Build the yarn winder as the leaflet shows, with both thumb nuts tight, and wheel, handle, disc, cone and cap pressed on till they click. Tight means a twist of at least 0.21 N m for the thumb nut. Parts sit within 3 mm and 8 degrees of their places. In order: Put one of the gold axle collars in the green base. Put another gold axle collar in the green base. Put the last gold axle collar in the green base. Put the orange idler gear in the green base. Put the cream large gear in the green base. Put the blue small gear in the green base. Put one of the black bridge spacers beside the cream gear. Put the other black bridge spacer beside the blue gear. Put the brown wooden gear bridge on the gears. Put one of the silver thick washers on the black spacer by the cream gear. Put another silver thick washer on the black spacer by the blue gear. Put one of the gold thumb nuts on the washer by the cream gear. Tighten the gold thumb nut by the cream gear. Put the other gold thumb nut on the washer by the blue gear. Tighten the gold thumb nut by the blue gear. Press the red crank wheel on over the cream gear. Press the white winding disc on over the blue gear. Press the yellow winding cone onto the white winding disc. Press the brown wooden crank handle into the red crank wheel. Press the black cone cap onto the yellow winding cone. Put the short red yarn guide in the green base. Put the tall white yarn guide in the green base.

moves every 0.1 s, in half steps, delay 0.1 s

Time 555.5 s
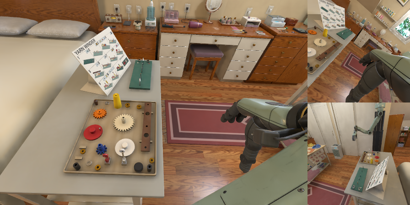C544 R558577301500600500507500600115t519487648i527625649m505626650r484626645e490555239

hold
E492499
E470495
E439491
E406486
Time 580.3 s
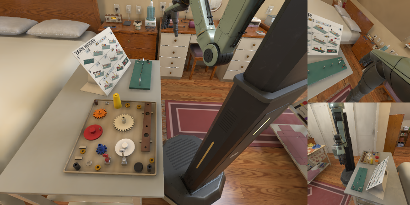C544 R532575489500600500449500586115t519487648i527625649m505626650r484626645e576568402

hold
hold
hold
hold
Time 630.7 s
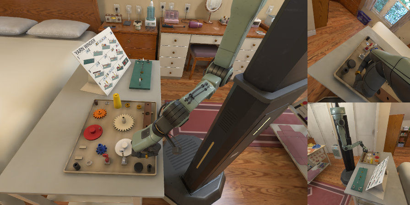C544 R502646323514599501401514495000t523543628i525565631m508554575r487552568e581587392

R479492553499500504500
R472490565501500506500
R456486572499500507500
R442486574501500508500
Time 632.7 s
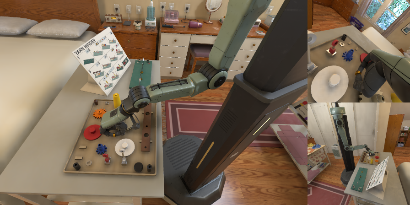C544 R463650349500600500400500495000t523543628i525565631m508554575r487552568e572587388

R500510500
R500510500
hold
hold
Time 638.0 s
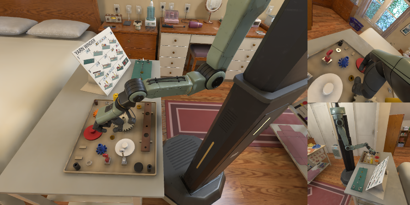C544 R460642348500600500400500495013t522534629i523579630m508552590r487548580e569586387

R500500500500488500500
R499500502500490500500
hold
hold
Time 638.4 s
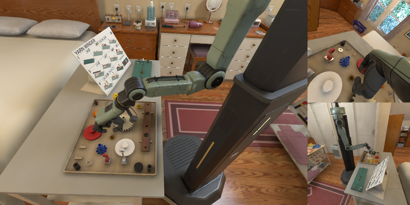C544 R460642348500600500401500487012t522534628i523578630m508552590r487548580e569586387

hold
R503512497
R507526495
R505538497
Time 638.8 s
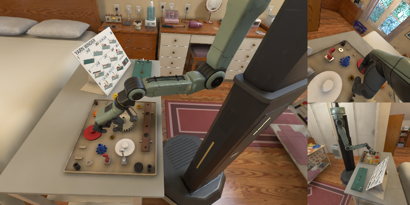C544 R460643348500600500401500486012t522534628i523578630m508552590r487548580e569586387

R501542498
R500536500
R500524500
R500512500
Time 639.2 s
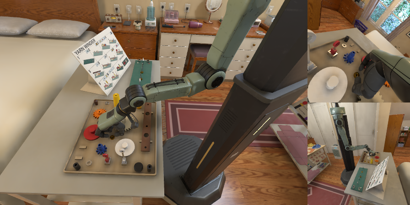C544 R460652348501600500401501486012t522534628i523578630m508552590r487548580e569586387

hold
hold
Rt500501500i500499500
Rt500504500i500495500
hold
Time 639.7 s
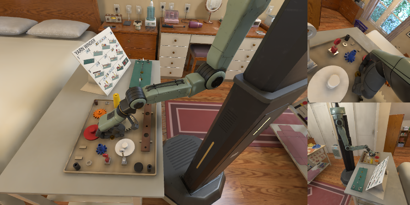C544 R460653348500600500401500486012t522534628i523578630m508552590r487548580e569586387

Rt500504500i501495500
Ri501495500
Ri501495500
Rt500497500i500499500
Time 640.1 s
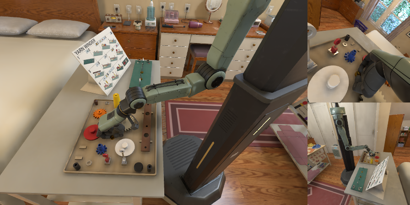C544 R460653348500600500401500486005t522538629i524572631m508552590r487548580e569586387

Rt500500499i500498499m500500499r500500499
Rt500504498i500497498m500499496r500500496
Rt501506498i501494497
Rm500500496r500500496
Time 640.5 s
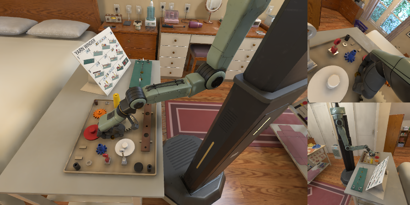C544 R460653348500600500401500486005t522537628i524571631m508552587r487549577e569586387

Rt501506498m500500496r500500497
R500498500m500500496r500500497
R500492500m500500496r500500497
R500486500m500500496r500501497
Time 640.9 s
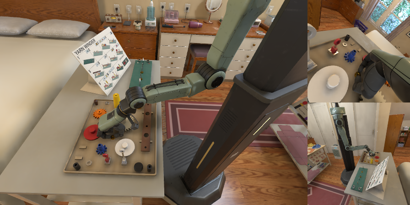C544 R460652348500600500401500486005t522537629i524571630m508552582r487549573e569586387

R500482500
R500482500m500500497r500501497
R500480500
R500480500m500501498r500501497
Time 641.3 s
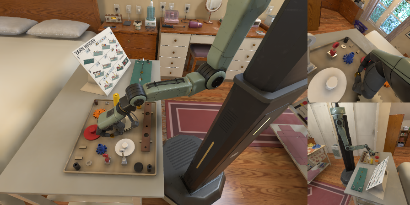C544 R460648348500600500401500486005t522537629i524571630m508552578r487550570e570587387

R500488500
hold
Rm500501499r500501499
hold
R502496501
R502482507
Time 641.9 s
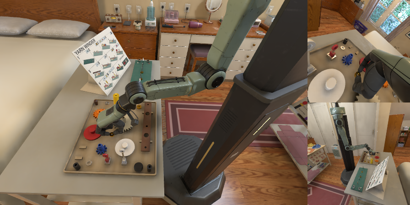C544 R460646348500600500401500486006t522537629i524571630m508554576r487551567e570587387

R503468515
R506460534
R511458553
R514462574500502500500
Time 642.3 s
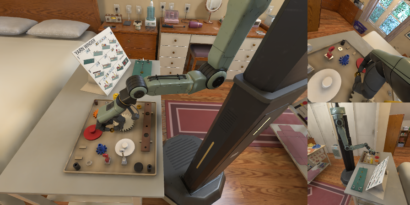C544 R461640352500600500401500486006t522537629i524571630m508554576r487551567e572587388

R515466588
R518472595
R518478598500502500500
R519482599
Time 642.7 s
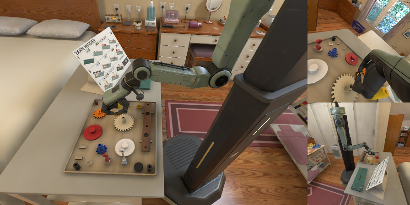C544 R465632370500600500401500487006t522537629i524571630m508554576r487551567e578587391

R519484599501502498500
R518486601
R518490601503502500500
R518492601
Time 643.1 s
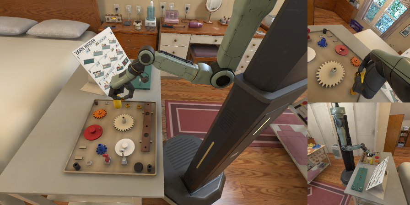C544 R469629392500600499401499488006t522537629i524571630m508554576r487551567e582587390

R520492602501502498500
R518494603501504498500
R517496602
R518496601
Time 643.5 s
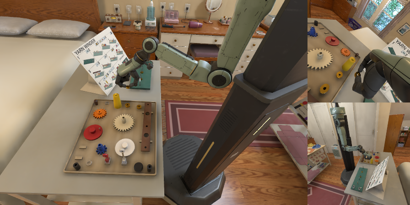C544 R473627415499600499401499490006t522537629i524571630m508554576r487551567e581587390

R518498601503502500500
R518500601
R518500601501502498500
R517500602501504498500
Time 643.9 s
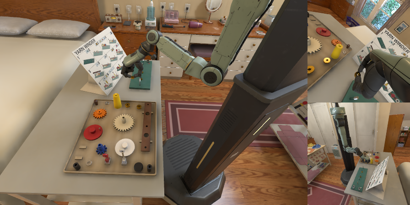C544 R477626437499600500400499491006t522537629i524571630m508554576r487551567e575587394

R520502602
R520504602
R518504601501502498500
R518506601
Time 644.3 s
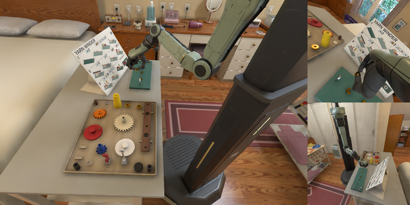C544 R482627460499600499400499492006t522537629i524571630m508554576r487551567e568586404

R519508599501502498500
R519510596t500507497i501495498
R517514592503502500500
R515516580
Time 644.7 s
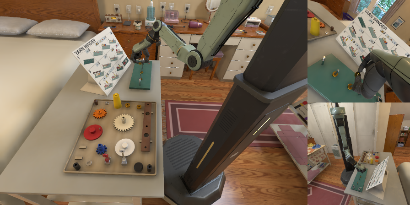C544 R486629482499600499400499493006t522537629i524571631m508554576r487551567e562582418

R512518564502502501500
R507522542
R503522521
R502514507
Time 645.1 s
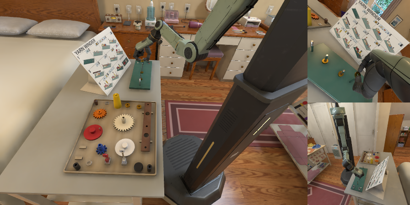C544 R489633496499600499400499494006t522538629i525571631m508554576r487551567e560578428

hold
hold
R500502497
R500506497
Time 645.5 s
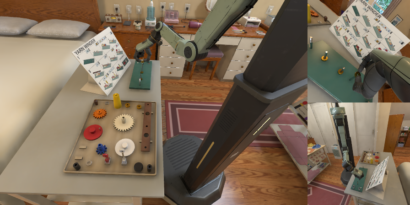C544 R489635497499600500400499495006t522538629i525571631m508554576r487551567e560578428

R501506498
R500506500
R500506500
R500508500
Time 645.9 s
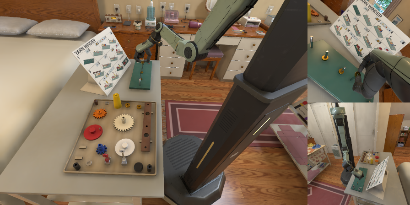C544 R489637497499600500400499495006t522538629i525571631m508554576r487551567e560578428

R500510500
R500508500
hold
hold
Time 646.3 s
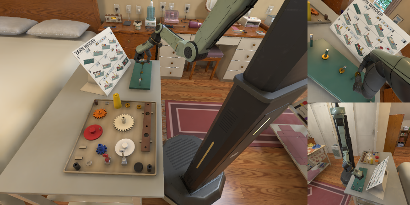C544 R489638497499600500400499495006t522538629i524571631m508554576r487551567e560578428

hold
R500516500
R500530500
R500538497
